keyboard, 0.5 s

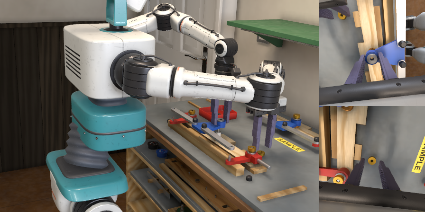R 365 562 1305, 0 100 0, 90 0 44, 42. L 231 510 1393, 0 100 0, -90 0 -44, 39. Base. Camera 623, 1 32 95, 100 -3 0

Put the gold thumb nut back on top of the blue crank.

R> f23 w1 x40 L> a2 f25 w2 x10
